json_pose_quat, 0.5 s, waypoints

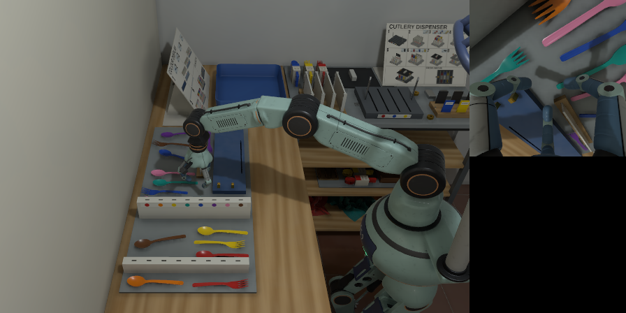R 643 -213 901, 0 0 -100, 51 -86 1, 56, tips 0 -36 138, 31 18 139, -31 18 139. Base. Camera 535 915 1973, -1 -76 -65, -100 0 2
{"arm": {"position": [0.643, -0.213, 0.901], "rotation": [0.003, 0.964, 0.265, 0.001], "gripper": 0.056, "thumb": [0.000, -0.036, 0.138], "index": [0.031, 0.018, 0.139], "middle": [-0.031, 0.018, 0.139]}, "base": [0.000, 0.000, 0.000]}

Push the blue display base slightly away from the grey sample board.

{"arm": {"position": [0.637, -0.214, 0.885], "rotation": [0.003, 0.960, 0.280, 0.001], "gripper": 0.071, "thumb": [0.000, -0.043, 0.146], "index": [0.037, 0.022, 0.147], "middle": [-0.037, 0.022, 0.147]}}
